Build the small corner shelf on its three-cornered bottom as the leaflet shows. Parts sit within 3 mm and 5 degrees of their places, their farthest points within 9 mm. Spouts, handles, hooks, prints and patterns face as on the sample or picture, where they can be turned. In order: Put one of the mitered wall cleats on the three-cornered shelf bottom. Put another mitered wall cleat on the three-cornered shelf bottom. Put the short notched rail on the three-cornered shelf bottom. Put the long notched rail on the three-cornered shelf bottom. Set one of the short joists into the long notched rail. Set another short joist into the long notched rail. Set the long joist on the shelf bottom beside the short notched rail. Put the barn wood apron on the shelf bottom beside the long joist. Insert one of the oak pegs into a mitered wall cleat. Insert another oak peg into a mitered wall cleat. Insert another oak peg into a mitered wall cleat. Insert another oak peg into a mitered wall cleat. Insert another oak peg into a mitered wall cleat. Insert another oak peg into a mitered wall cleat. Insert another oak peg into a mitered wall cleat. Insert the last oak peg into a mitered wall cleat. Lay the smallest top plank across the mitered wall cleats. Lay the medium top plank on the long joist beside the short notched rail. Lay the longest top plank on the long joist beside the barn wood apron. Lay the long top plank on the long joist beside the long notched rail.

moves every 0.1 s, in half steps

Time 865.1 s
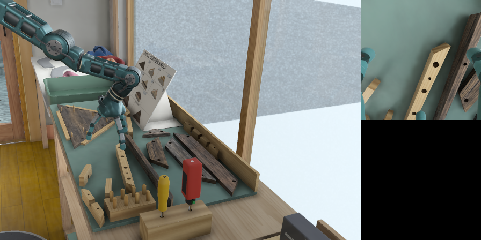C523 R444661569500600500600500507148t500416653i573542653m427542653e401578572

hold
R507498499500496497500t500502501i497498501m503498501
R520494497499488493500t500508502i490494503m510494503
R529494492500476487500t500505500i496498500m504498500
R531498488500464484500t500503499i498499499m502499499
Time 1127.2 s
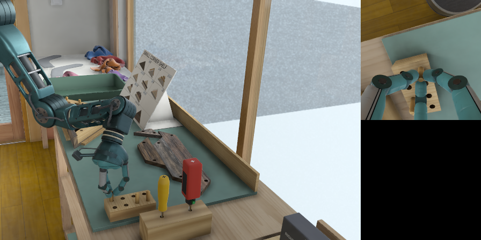C523 R457665489500600500536500593007t500487653i511506653m491505653e403622531

Rt500513493i483490489m515491490
Rt500512494
Rm514492491
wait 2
R500482500t500513493i483490489m515491490
R498464501i483489489
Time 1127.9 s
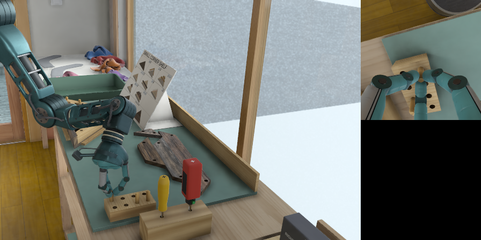C523 R456665489500600500536500593006t500488652i510506653m491505652e403621531

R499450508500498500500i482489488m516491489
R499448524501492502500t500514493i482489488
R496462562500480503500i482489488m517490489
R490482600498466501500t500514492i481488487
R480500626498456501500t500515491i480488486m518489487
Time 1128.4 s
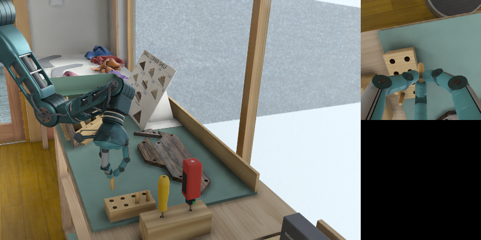C523 R456655501500600499523501597006t500488652i510506653m491505652e402624537

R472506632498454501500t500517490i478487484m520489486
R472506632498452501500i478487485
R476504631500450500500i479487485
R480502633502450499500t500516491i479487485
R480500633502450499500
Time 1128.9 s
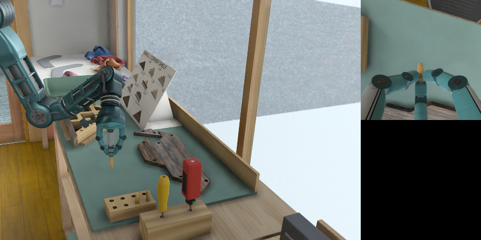C523 R450655531500600497485503599006t500488652i510506652m492505652e388631551

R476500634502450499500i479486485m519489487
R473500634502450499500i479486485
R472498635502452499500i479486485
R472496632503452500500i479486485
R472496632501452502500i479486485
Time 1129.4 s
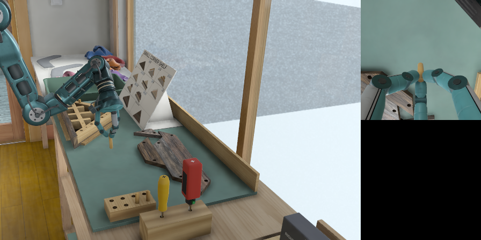C523 R443655565503600497445504583006t500488652i510506652m492505652e380633561

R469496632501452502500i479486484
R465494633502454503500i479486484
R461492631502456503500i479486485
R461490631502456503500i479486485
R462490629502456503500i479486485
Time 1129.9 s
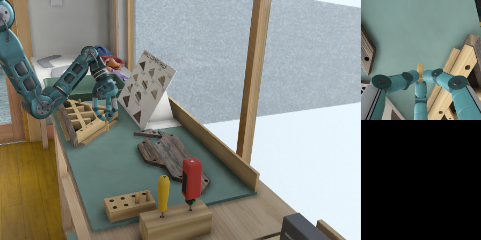C523 R433653602502600498414502550006t500488652i510506652m492505652e379632571

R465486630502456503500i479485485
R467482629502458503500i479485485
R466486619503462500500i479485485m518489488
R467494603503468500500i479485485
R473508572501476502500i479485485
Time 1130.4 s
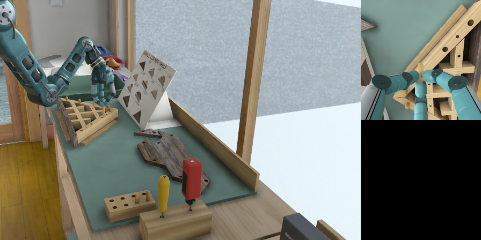C523 R425650631501600499402501520006t500488652i510506653m492505652e379626587

R485520542501486502500t501517491i479485485
R492518516i479485484
Rt501517491i479485484
Ri479485484
Rt501517490i479485484
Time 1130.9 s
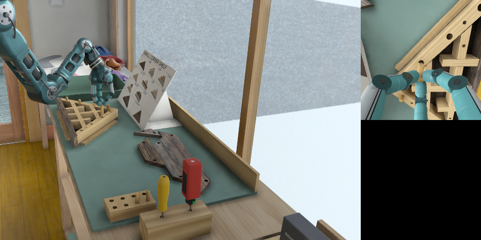C523 R422653639500600500401500511006t500488652i510506652m492505652e378625588

R500502500t501517490i479485484
R500506500497500500500t501517490i479484484
R498510501t501517491i479484484
R500514503497500500500t501517491i479484484
R500516500t501517491i479484484
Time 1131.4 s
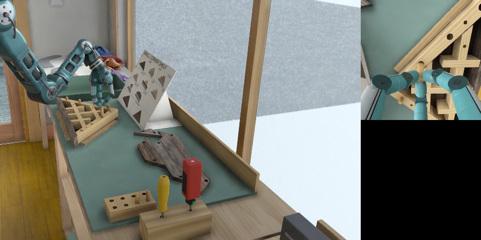C523 R421655639500600498401500511006t500488652i510506652m492505652e378625588

Rt501517490i479484484
Rt501517490i479484484
Rt501517490i479484484
Rt501517491i479484484
R500502500t501520488i476482480m521488485
R500512500t501522486i473481477m524486482
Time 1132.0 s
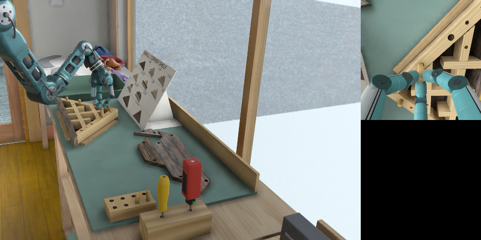C523 R422656639500600498401500511006t500488652i510506652m492505652e377626588

R500522500t501523486i473480476
R499532498t501523486i473480477
R500534500t501522486i473480477m524486482
R500538500t501522486i473480477
R500538500t501522486i473480477
